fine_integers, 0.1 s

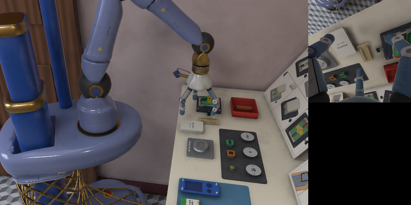R 423 -57 68, 2 0 -100, 96 26 2, 114, tips 0 -65 147, 56 33 147, -56 32 147. Base. Camera 30 -908 681, 22 81 -54, 97 -25 2
42346,-5749,6763,18983,24872,247,11417,0,-6521,14696,5648,3258,14677,-5623,3228,14712,0,0,0

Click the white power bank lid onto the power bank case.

39872,-7825,6742,23296,21084,97,11544,0,-6569,14690,5716,3302,14666,-5694,3269,14701,16,-5,0
